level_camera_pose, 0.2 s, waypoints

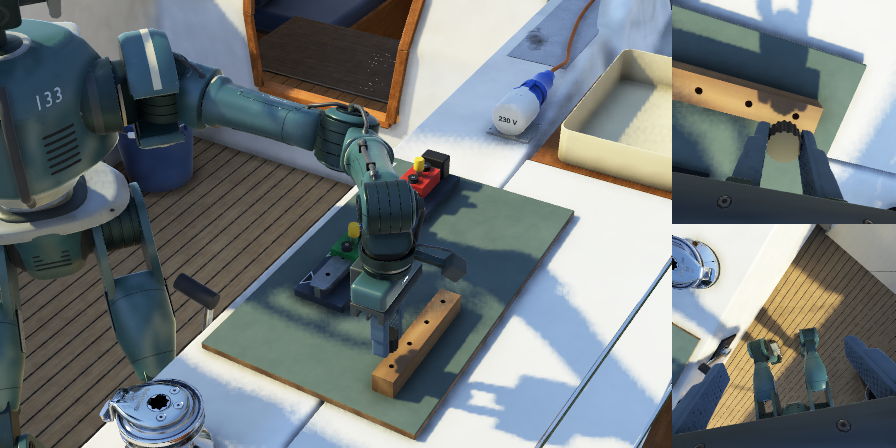R -461 613 893, 0 100 0, -96 0 -29, 110. L 44 878 952, 0 100 -1, -48 0 -88, 28. Base. Camera 956, -2 59 81, 100 3 0
R385653473500600500404500471110 L511720488500600499452500412028 B500500500

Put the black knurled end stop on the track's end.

L507718497500600499478500402019
